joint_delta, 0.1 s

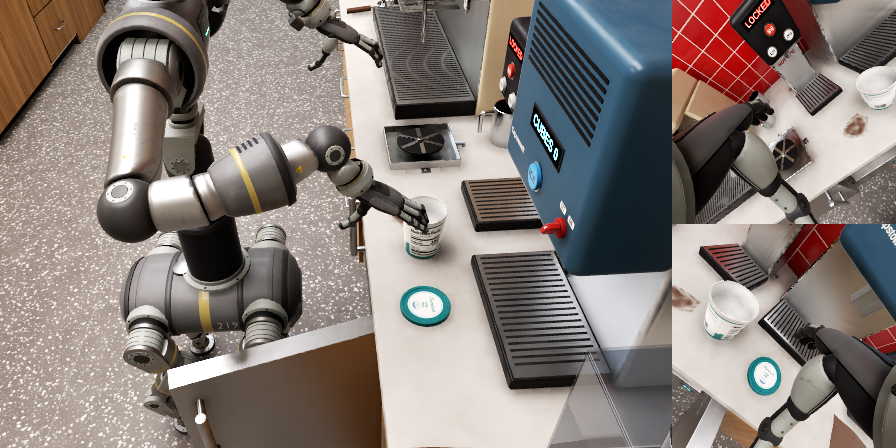R joints -3 78 9 114 66 -66 21, 470 -428 1075, -5 -4 -100, 100 4 -5, 81, tips 12 -31 90, 18 109 90, 3 110 91, -11 110 89, -25 103 73. L joints 111 12 -88 117 -108 96 -76, 425 -83 1213, 0 -1 -100, -100 0 0, 81, tips 12 31 89, 18 -109 90, 3 -110 91, -11 -110 88, -25 -102 73. Torso joints 314. Camera 392 -1170 1739, 0 75 -66, 100 -3 -4

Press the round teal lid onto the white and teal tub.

R533500454485486518504500t500510508i500490508m500490508r500494504l501495505 L460515492495453442505500t500490508i500510508m500510508r500510508l501505505
